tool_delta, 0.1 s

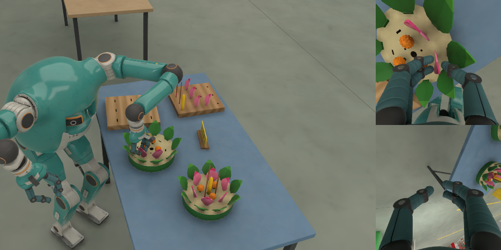R -368 1012 800, 40 91 9, 70 -37 61, 17, tips 0 -18 146, 12 16 146, -12 17 146. L -115 1173 1194, 9 99 12, -54 16 -82, 13, tips 0 14 145, 12 -17 146, -12 -16 146. Base. Camera 2024, 5 65 76, 100 -8 0

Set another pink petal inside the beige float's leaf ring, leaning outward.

R500500500500500500501t500501500i500500500m500500500 L500501497500500500502t500503500i500500500m500500500 B500500500
